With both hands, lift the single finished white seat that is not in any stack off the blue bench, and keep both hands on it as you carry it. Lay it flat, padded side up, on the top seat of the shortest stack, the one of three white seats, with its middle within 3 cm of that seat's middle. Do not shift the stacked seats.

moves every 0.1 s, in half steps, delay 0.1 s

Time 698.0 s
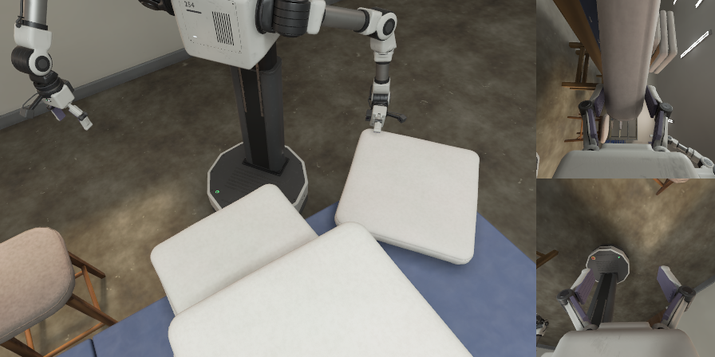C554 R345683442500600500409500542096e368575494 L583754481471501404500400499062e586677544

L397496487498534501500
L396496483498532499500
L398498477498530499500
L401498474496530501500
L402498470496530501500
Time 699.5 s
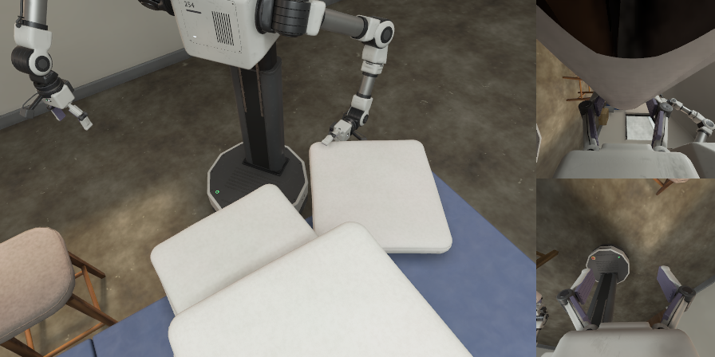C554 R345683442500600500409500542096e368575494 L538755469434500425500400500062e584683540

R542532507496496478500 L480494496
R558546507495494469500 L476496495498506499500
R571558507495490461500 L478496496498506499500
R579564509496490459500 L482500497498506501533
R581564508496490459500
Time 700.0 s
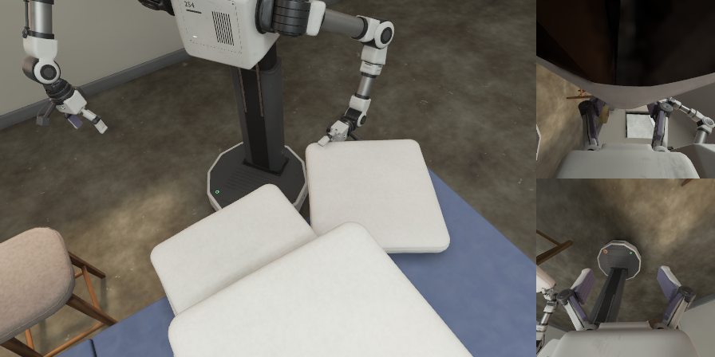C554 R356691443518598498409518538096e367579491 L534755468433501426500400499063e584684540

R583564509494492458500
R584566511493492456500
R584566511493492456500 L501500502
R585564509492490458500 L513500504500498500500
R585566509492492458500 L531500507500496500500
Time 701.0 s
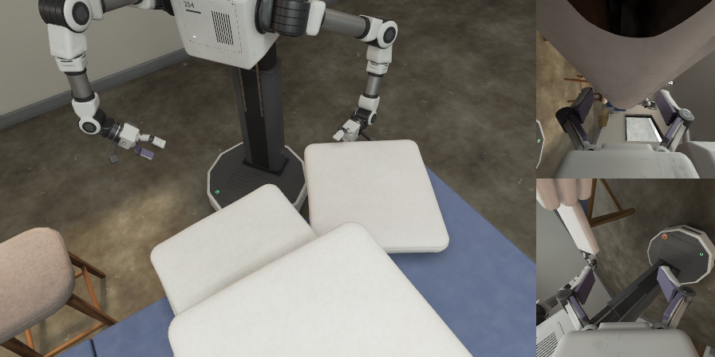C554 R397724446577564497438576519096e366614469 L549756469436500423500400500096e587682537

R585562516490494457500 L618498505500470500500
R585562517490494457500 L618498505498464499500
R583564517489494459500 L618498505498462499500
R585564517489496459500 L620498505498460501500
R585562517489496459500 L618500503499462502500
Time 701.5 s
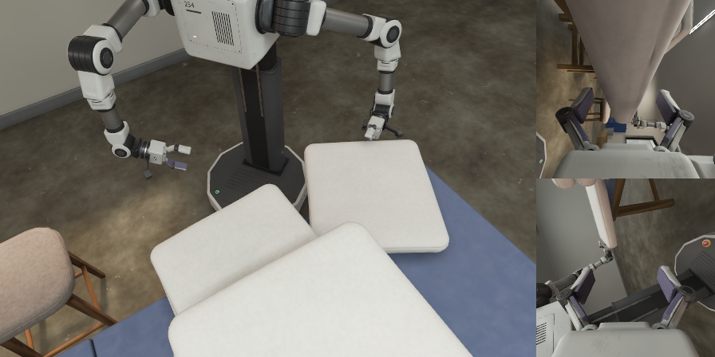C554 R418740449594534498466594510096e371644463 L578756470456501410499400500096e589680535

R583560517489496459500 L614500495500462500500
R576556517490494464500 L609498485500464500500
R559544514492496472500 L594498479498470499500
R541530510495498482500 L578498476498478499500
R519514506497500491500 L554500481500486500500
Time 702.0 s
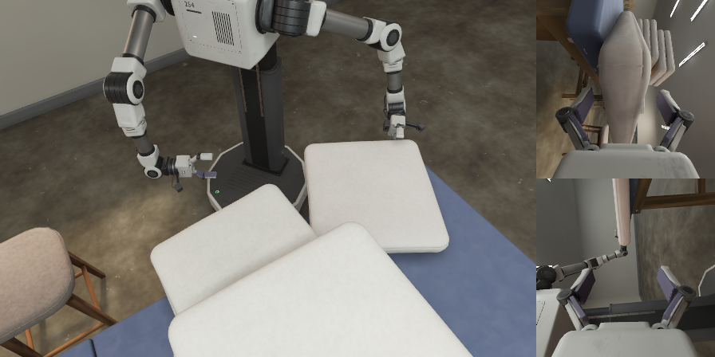C554 R437754452600504501496600501096e381675467 L605756467482500402500400500096e589682532

L533498487
L516498495500494500500
L504498499
hold
hold
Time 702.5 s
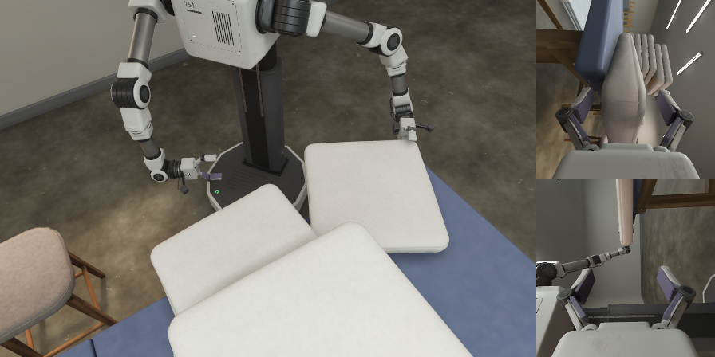C554 R440756452600500501500600500096e382679469 L613756463488500401500400500096e589684529

hold
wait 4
L499498502500500500460
L499498502500500500460
L499498502500500500460
L499498502500500500460
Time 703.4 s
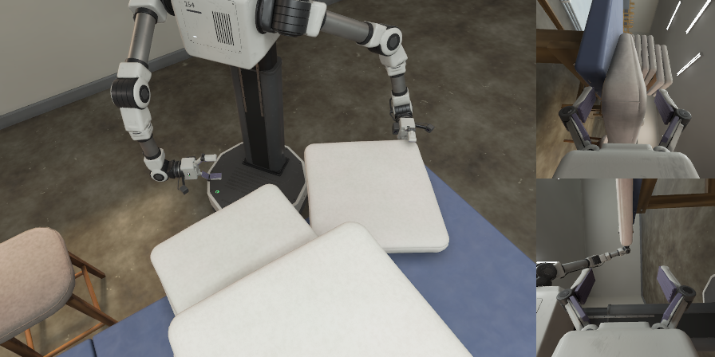C554 R440756452600500501500600500096e382679469 L613756463489500401500400500084e589684529

R499498504 L498496501498500499460
L498496501498500499490
L498496501498500499490
L498496501498500499490
L494496506498502499500
L488496513498504499500
L472494523498510499500
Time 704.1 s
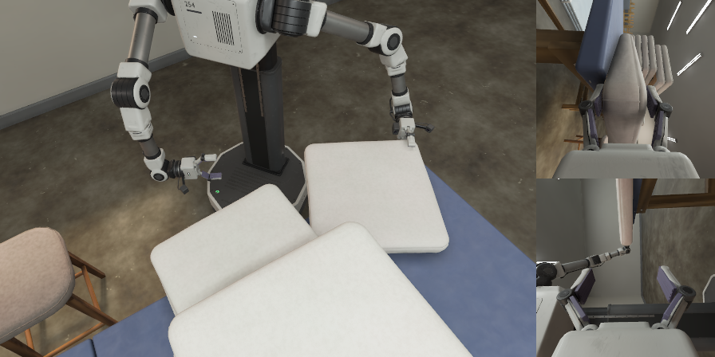C554 R440756452600500501500600500096e382679469 L613756463489501401500400499062e589684529

L456492535498518499500
L442488545500524500500
L432488552498530499500
L422490556499534502500
L418490557499536502500
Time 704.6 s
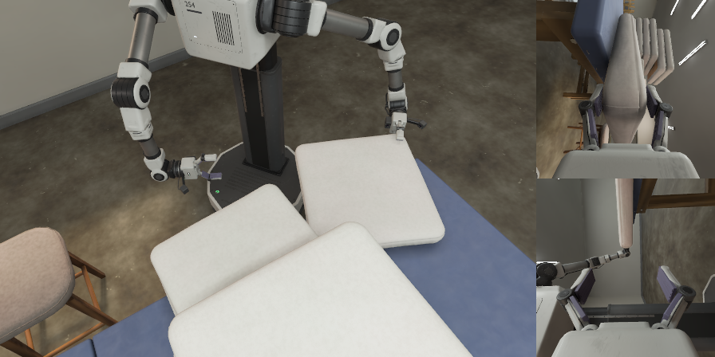C554 R440755452600500501500600500096e382679469 L603755472476501403499400500063e588681534

L419492555499538502500
L417494554498540499500
L415498553498542499500
L413498551500542500500
L414496549499544502500
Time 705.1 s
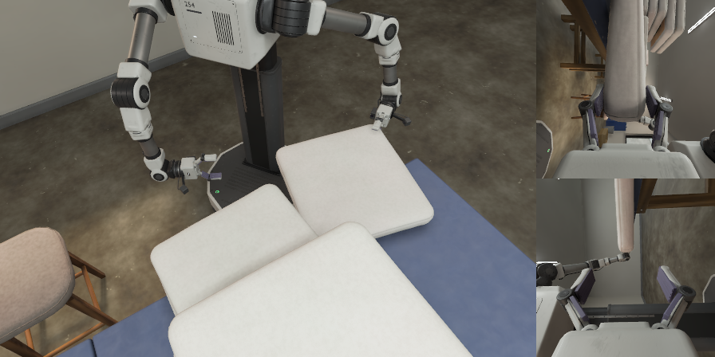C554 R440756452600500501500600500096e382679469 L583754485450500413499400500062e587680539

L416494548501544502500
L415494545500546500500
L416496543500546500500
L416496541500546500500
L416496541499544502500
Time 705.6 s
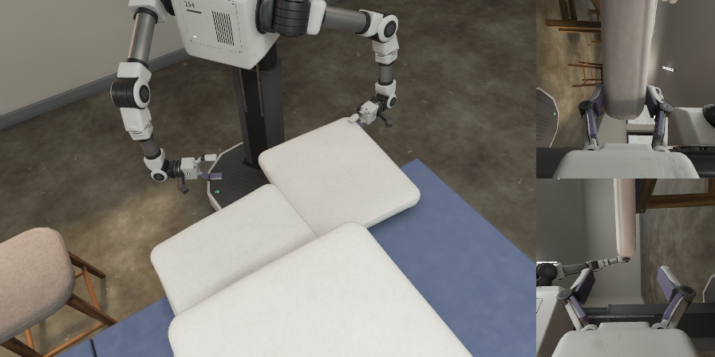C554 R440756452600500501500600500096e382679469 L563754496424501435499400500062e587678541

L421498539499542502500
L427496534499540502500
L444496527500532500500
L461498519500524500500
L477496514498516499500
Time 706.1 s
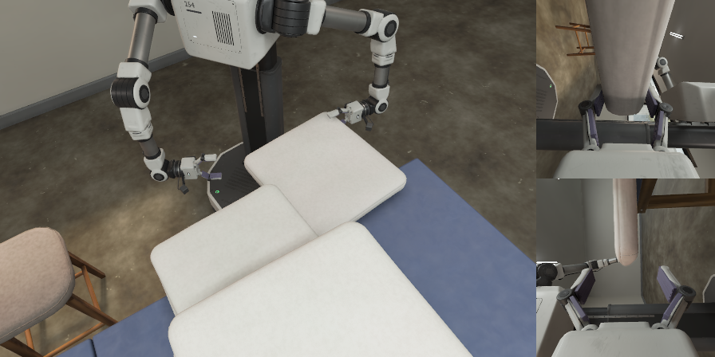C554 R440756452600500501500600500096e382679469 L545754504408500461500400500063e587678541

hold
hold
hold
hold
R505498504 L492496506498506501500
R511500505500502500500 L483498509498508501500
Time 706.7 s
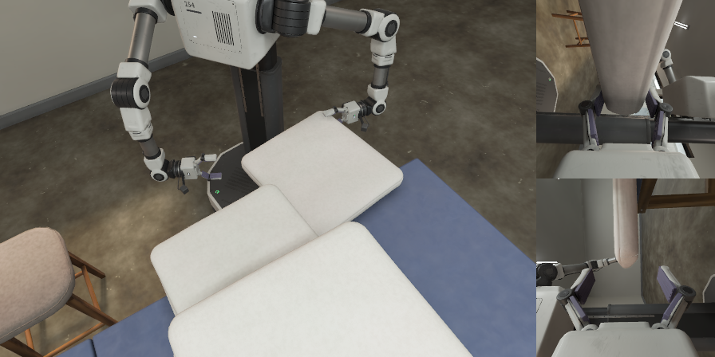C554 R440756452600500501500600500096e382679469 L542754505406501466499400499062e587677541

R521500506 L471498514498514501500
R529500509500504500500 L461498517498518501500
R534500510500504500500 L454498520498524501500
R534500510500504500500 L452498521497526503500
R535500509500504500500 L454500520498524501500
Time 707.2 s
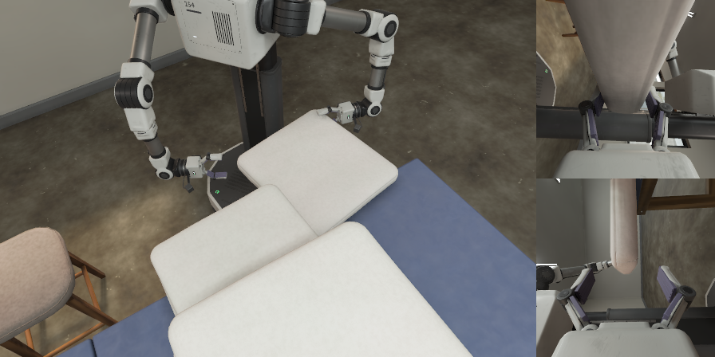C554 R446756453600500499500600500096e386679468 L535755508403501476499400499062e587678541

R537500509 L457498518498522501500
R542500507 L464498514498518501500
R543498505 L476498509498514501500
R537498503 L488498507
R524498503
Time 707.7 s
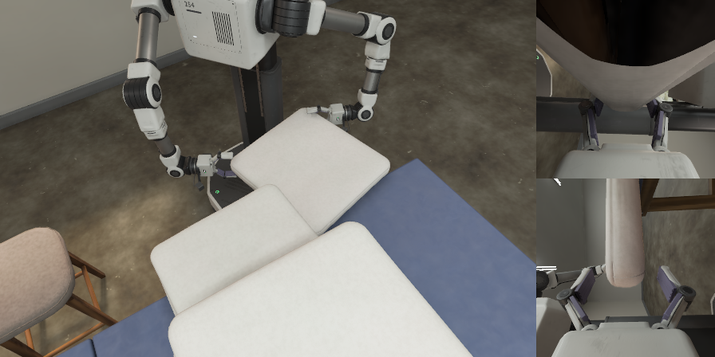C554 R455756455600500498500600500096e393679468 L526755511400501491499400500063e585681541

R512500502
hold
hold
R499498504500502500460
R499498502500502500460
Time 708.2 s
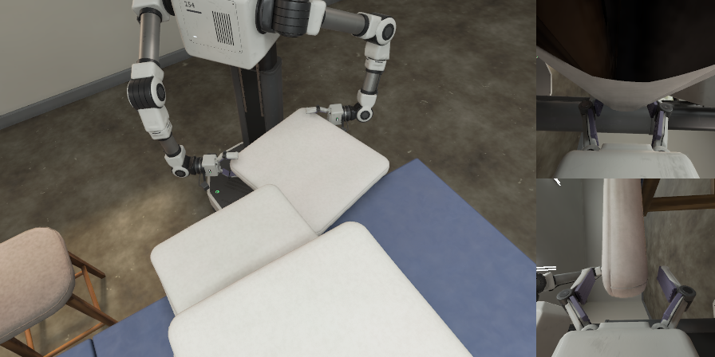C554 R459756454600500497500600500096e395679468 L525755512400501493499400500062e585681541

R499498502500500500460
R499498502498500499460
R499498504500500500460
R499498502498500499490
R499500502498500499490
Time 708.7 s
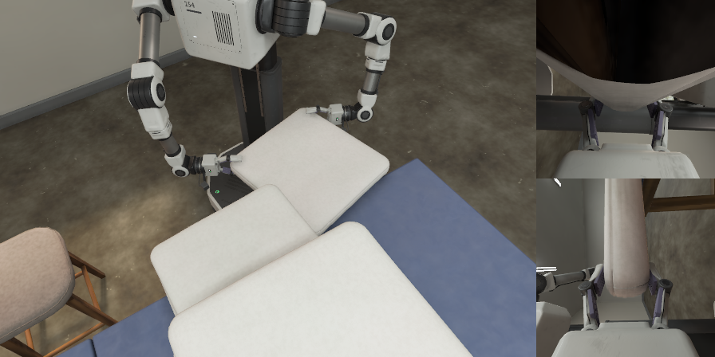C554 R459756454600500497500600500062e395679467 L525756512400501493499400500062e585681541

R499500502498500499490
hold
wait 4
L499498504499502502534
hold
hold
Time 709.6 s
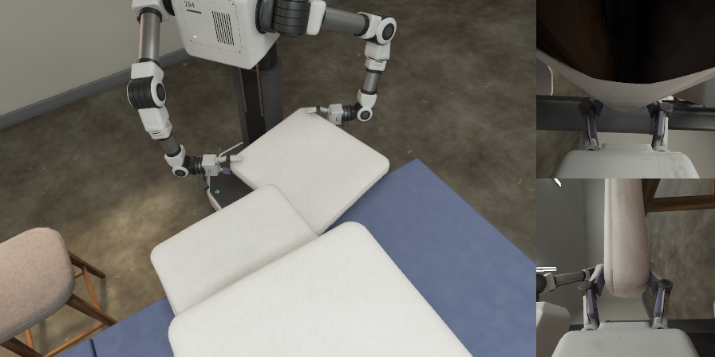C554 R459756455600500497500600500062e395679468 L525756512400501493499400500064e585681541

hold
hold
hold
L500500500
L507500496500496500500
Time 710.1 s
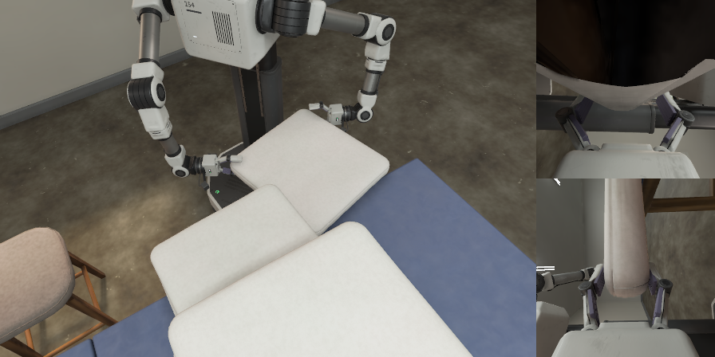C554 R459756454600500497500600499062e395679468 L525755512400500494500400500096e585681541

L518502489500492500500
L537502476500486500500
L554504460500478500500
L565502445498470501500
L570502436498464499500
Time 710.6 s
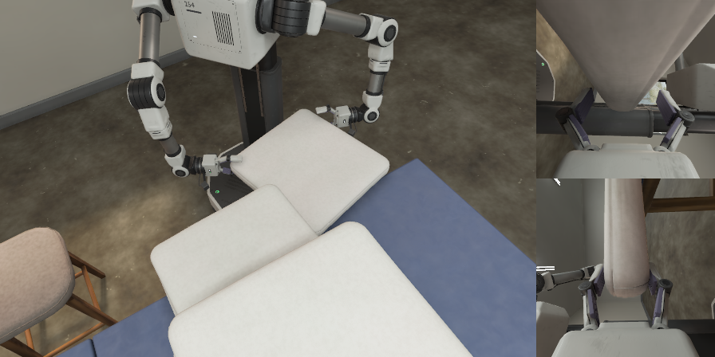C554 R459756454600500497500600499062e395679468 L534756505401500483500400500096e587681538

L570498429500462500500
L570498429500460500500
L568498427500460500500
L568498427500458500500
L567498424500458500500
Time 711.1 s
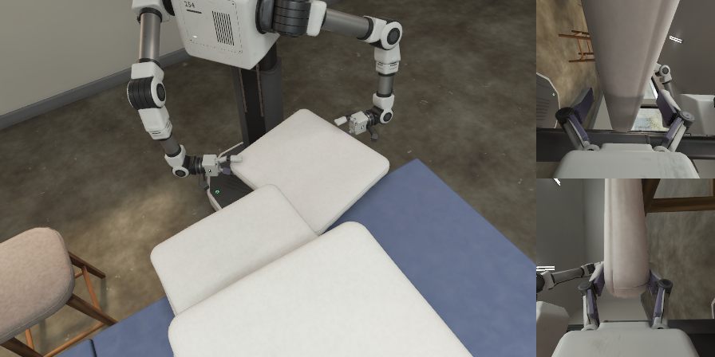C554 R459756454600500497500600499062e395679468 L551756487411501454500400500096e589681533

L563498423498460499500
L556500425498462499500
L548498431499466502500
L537498448499472502500
L524498468500482500500
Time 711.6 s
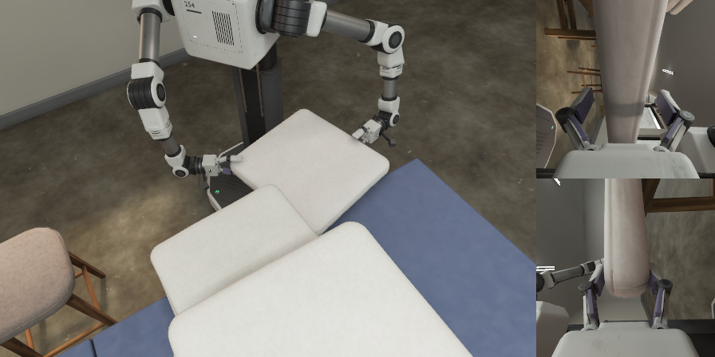C554 R459756454600500497500600499062e395679468 L565756469429500430500400500096e590682529

L510498486500490500500
hold
hold
L499498502500498500460
L499498502500500500460
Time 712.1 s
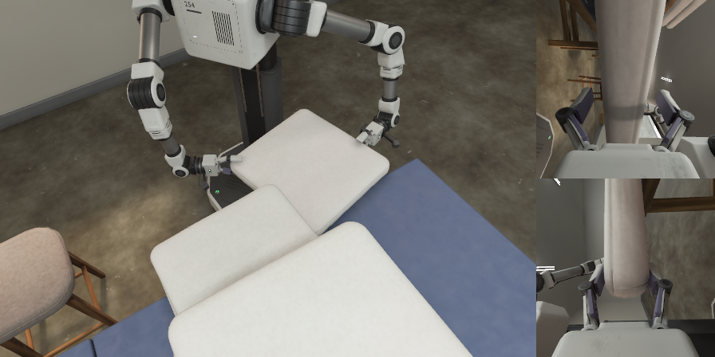C554 R459756454600500497500600499062e395679468 L567756466433500426500400500096e590682528

L499498502500500500460
L498498501500500500460
R499496504 L498498501500500500460
L498498501500500500490
L498498501500500500490
L498498501500500500490
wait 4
R498494506 L496496505
R495492509 L493492508498500499500
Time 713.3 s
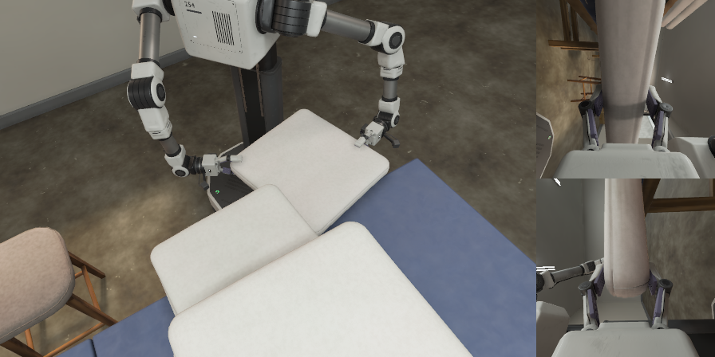C554 R459756454600500497499600499062e395679468 L567756466433500425500400500063e590682528

R491484516499500498500 L491482516
R488478526497502495500 L486470525495500496500
R483468537494502494500 L482456538493498496500
R478458544494504494500 L477444549491498495500
R477448554492508493500 L474434559489500495500
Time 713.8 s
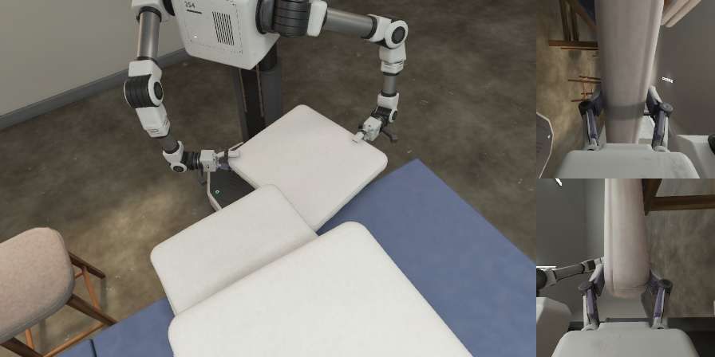C554 R457753459600500496500600498062e394676466 L565752470434500425498400501062e592676531

R476444558490508493500 L473426561489500497500
R479444556490508493500 L476426558487502496500
R482448547492506493500 L481430549489502497500
R488460534494506494500 L485446535490502497500
R491472522495506496500 L489462524
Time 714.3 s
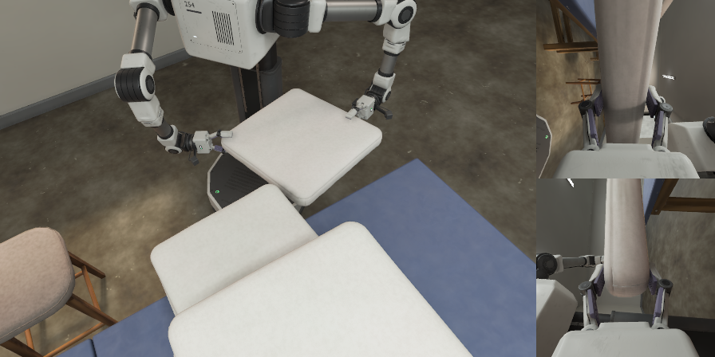C554 R452741471599494491505599491062e391667463 L559736483436498424494400508062e596659534

R494486513 L494480513494504500500
R498492506
R499496502498502499500
hold
hold
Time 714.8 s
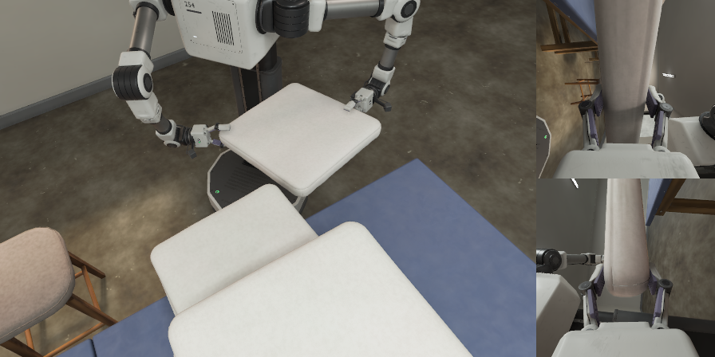C554 R451737474599492490507599489062e390665463 L558731486435497424493401510062e597655534

R496488507496504499500 L495484509496502501500
R493476510495504496500 L492468514494502500500
R486454512493506496500 L484444518490500499500
R480436511491510495500 L476426518488500498500
R472422496493510496500 L469418507490498499500
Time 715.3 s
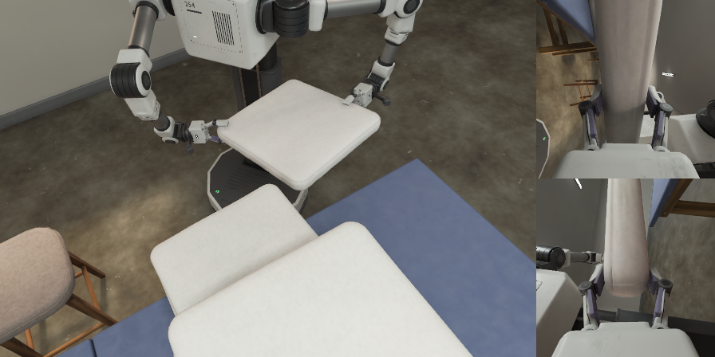C554 R449731476599490488508599486062e390663462 L556725488436496423491401513062e598650532

R466420475496508499500 L462420493491496501500
R461426448499506504500 L458436473494496505500
R460434431500506506500 L457452457498494508500
R460444419502504507500 L454468446500494508500
R457452414502504507500 L454478440501494509500
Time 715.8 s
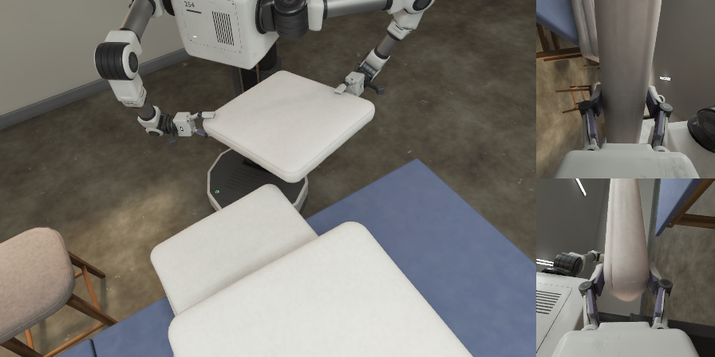C554 R440714466598491485507599486062e387644460 L547710482440493420492401514062e601639518

R457458409504504507500 L451484435503494509500
R457464407504506507500 L451488433503496509500
R455468407502506507500 L448490430501496509500
R451472406502506507500 L447492425501496509500
R451474406502506507500 L446494423502498507500
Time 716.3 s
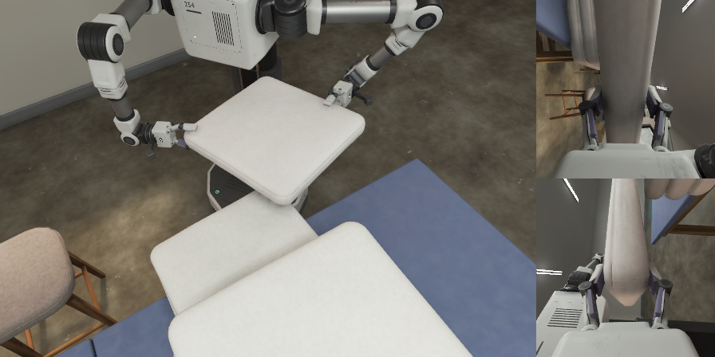C554 R429706443599497484501600491062e382630462 L535707465446494416499400509062e603643501

R449476407501508504500 L444492422500498506500
R447480406499508504500 L443492418499500504500
R446482410499510504500 L444490416499500504500
R444484410497512503500 L445488412
R443486412498512501500 L446486410498502501500
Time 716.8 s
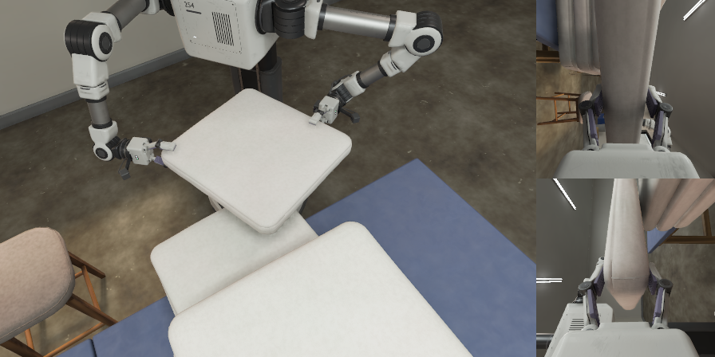C554 R417701420598501480498600495062e375629463 L522706444448495415503400505062e600649482

R446488417498514501500 L450486410496506501500e481512444
R449490420498516501500 L455486407496506501500e486506458
R457492422496518501500 L464486405496508501500e475492432
R463496424496518501500 L471486403496508499500e469482424
R470498426498520501500 L476486399496510499500e488496469
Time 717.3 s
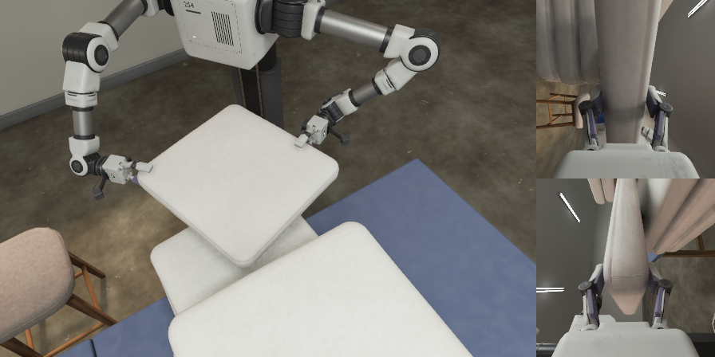C554 R405699400596501472498600495062e368638464 L510705421444495417503400504062e595651465

R478498428498520501500 L484484395496510499500e495498488
R488498436498522499500 L495484398496512499500e495496490
R498498437498522499500 L506482397496512499500e473464446
R508500440500524500500 L513484395496512499500e456444420
R514500441500524500500 L518482393497512497500e441432405
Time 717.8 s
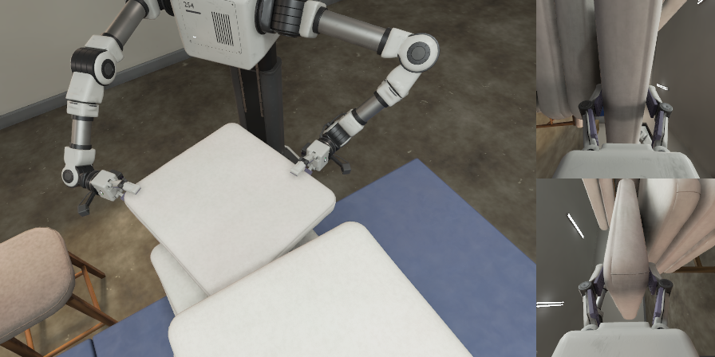C554 R400700383591500459499600496062e368649465 L508704395437497423503400502062e591647457

R519502445500524500500 L522484392497514497500e433438411
R524500449501522498500 L528482396497514497500e426444413
R531500453500522500500 L533484397497512497500e423458418
R534498456500522500500 L535484398497512497500
R538500459500524500500 L537486398497512497500
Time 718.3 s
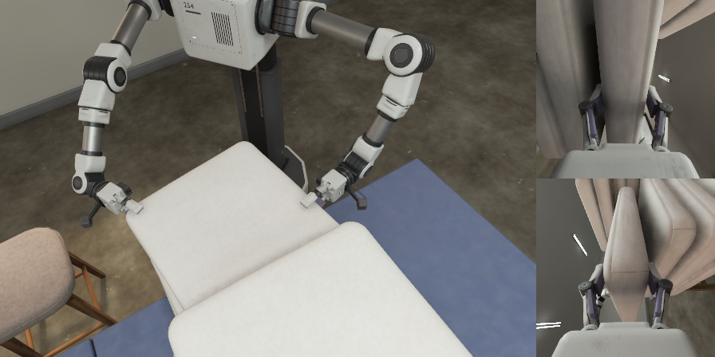C554 R406701369583499444500600498062e374656464 L514703369427498432502400500063e577634438

R538500459500524500500 L537486398497512497500
R539498462500522500500 L538484403497512497500
R538496465499520502500 L533484412497510497500
R530496478499516502500 L524486436497506497500
R520494489498512501500 L515486457495504496500
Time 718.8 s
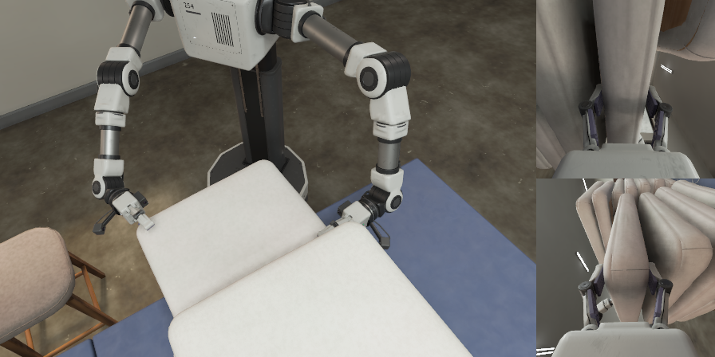C554 R415702358573499431501600500062e383659462 L522703346418500442501400499062e559636423

R511496499499506502500 L508488480497500497500
R505498504501504502500 L502490492499498498500
R502502507504502501500 L500494500501496498500
R501506509506502502500 L500498500503498497500
R502506507 L500500500
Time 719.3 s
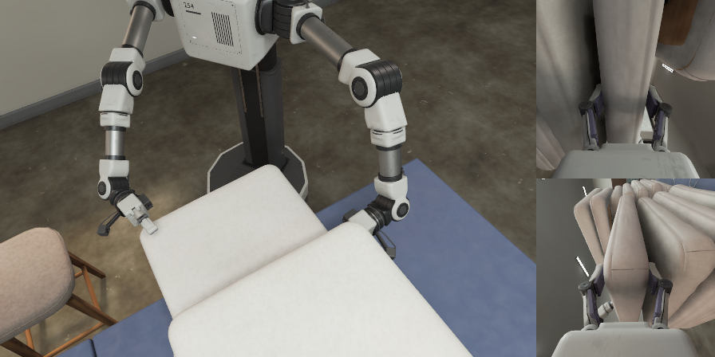C554 R417703356570501429502600503062e385660462 L524704342417502444500400496062e555639420

R500504506503502503500 L500498500501498498500
hold
R500498508
hold
R500496508501500502500
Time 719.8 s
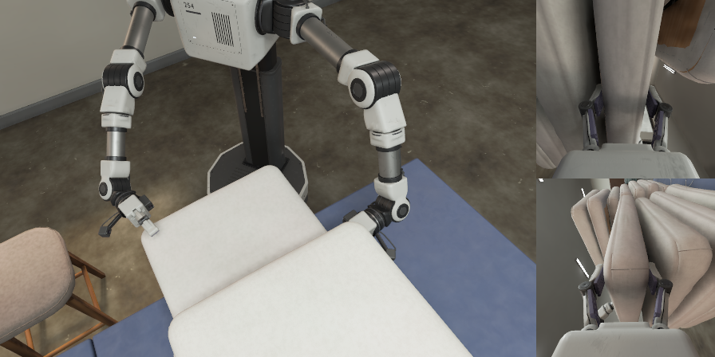C554 R417705356570501429502600504062e385661463 L524705342417503444500400495062e554640420

L499492504
hold
hold
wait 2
L498490506
hold
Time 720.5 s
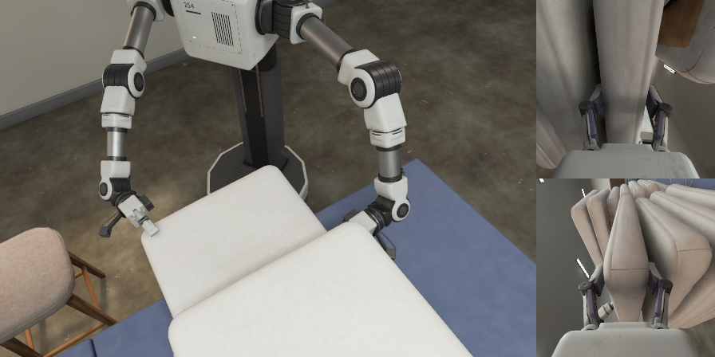C554 R417705356570501429502600504062e385662463 L524705342417503444500400495062e554640420

hold
hold
R505480504504500514500
R509470497508500523534
R515472492516500530500 L498494508499498498500
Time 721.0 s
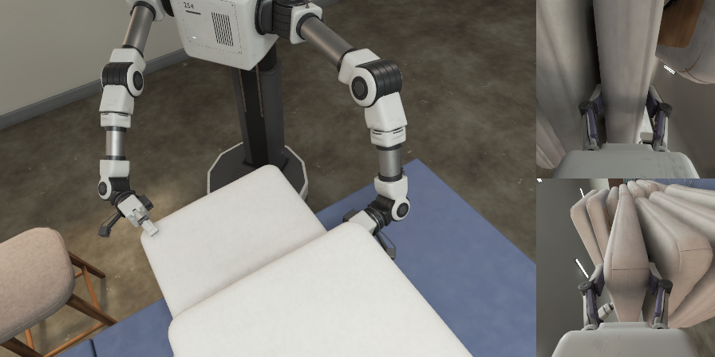C554 R417703356570504429500600506062e385660462 L524704342418503443500400494062e555639420

R519484491524500532500
R514492494527500533500 L496494507
R505496497530500532500 L498494508
R499498502529500530500 L498494508497498495500
R496500505525500527500 L498494506498500493500
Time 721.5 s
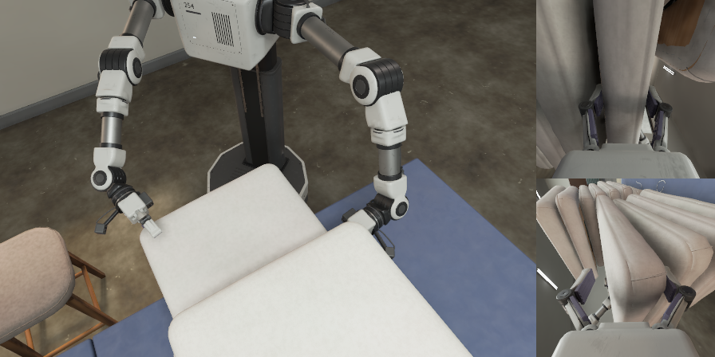C554 R420702352566536434475593526096e389648460 L523704343418503443500400494062e555638420

R488500513520500523500 L498494506497500491500
R480502519517500520500 L499492504497500489500
R473498527511500512500 L496480501498500487500
R469498532 L490470497501500484533
R464496537 L483472493508500475500
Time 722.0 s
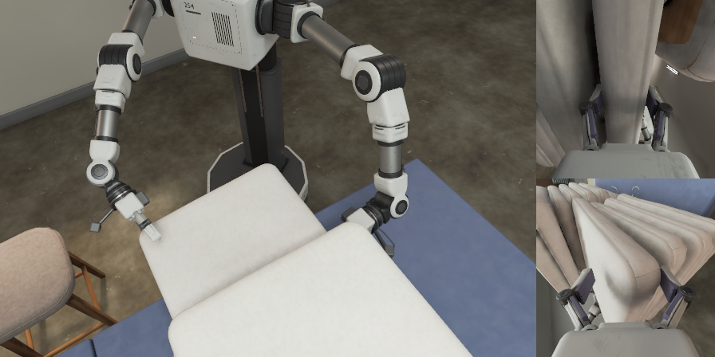C554 R417704354559554440463584538096e390645460 L523703343418507444496400494062e556636421

R459494538 L480482492516500469500
R455490539 L485492495521498467500
R456488541 L492496498523498465500
R455482539 L498500501523498467500
R458480535 L503502505521498471500
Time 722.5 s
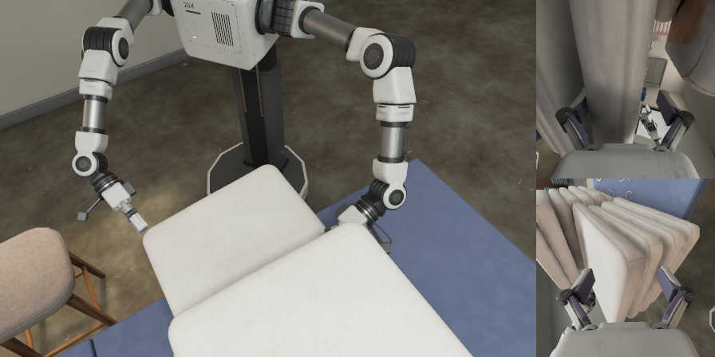C554 R407702361559554440462584539096e386632461 L519701340423535446472406480096e560625425

R463478531 L511502512518498476500
R467480526 L518502516512498483500
R477484522 L523500522507498490500
R485488516 L526498525504498495500
R492492512 L533496529
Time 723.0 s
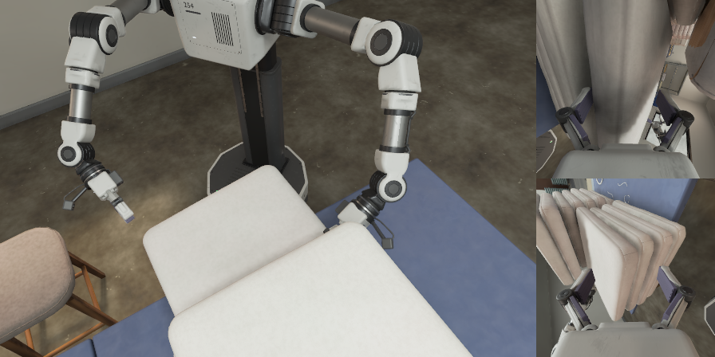C554 R399698367559554440462584539096e381623463 L522703343431551449459414470096e563620428

L536494532
L541488536
L541486538
L538480533
L529478528500500500500
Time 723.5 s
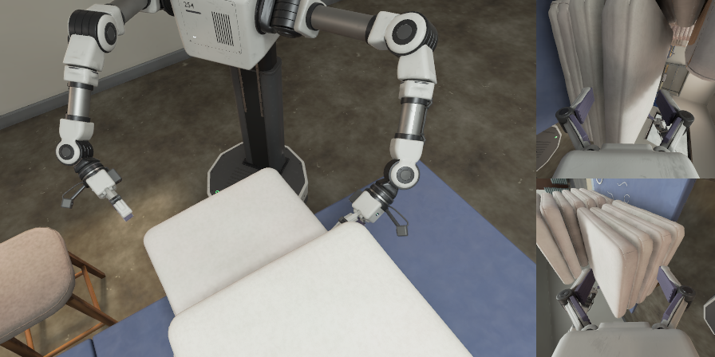C554 R398697367559554440462584539096e381622463 L532701349431551449459414469096e576624439

L515482519
L505490512
hold
hold
R499498504
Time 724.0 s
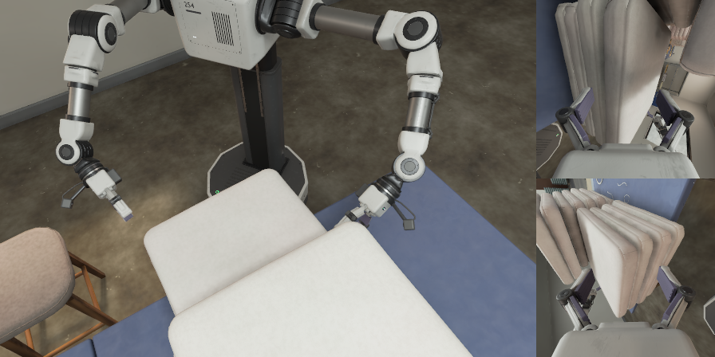C554 R398698367559554440462584539096e381623463 L535699351431551449459414469096e583628445

hold
R500496506
R500496506
hold
hold
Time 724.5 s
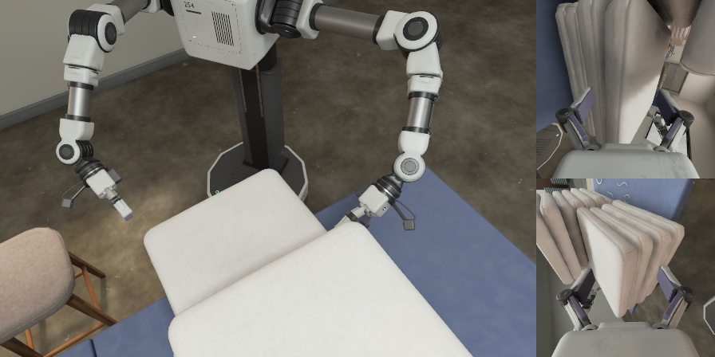C554 R398697367559554440462584539096e381622463 L535699351431551449459414469096e583628445

hold
hold
hold
hold
hold
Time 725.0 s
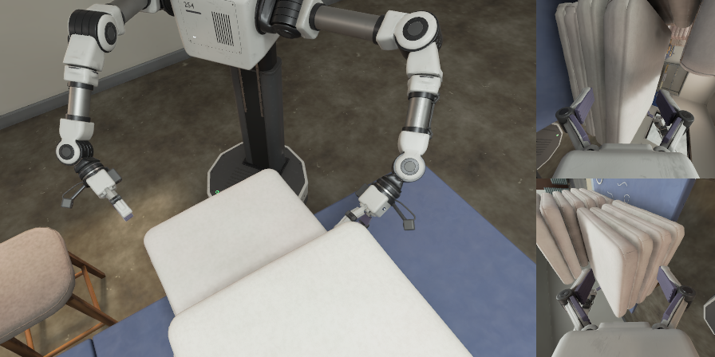C554 R398697367559554440462584539096e381622463 L535699351431551449459414469096e583628445

hold
